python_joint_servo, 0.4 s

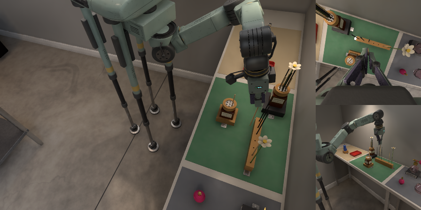R joints -40 120 70 91 74 107 88, 725 -80 255, 21 13 -97, 58 -82 2, 2. Torso joints 618. Base. Camera 830 -571 868, -47 36 -81, 73 68 -12
arm.servo_j([-0.697, 2.089, 1.227, 1.592, 1.285, 1.859, 1.532])
arm.gripper.move(0.002)
torso.move(0.618)
base.move(0.000, 0.000, 0.000)

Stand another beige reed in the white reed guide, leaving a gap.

arm.servo_j([-0.905, 2.068, 0.990, 1.862, 1.169, 1.906, 1.609])
arm.gripper.move(0.000)
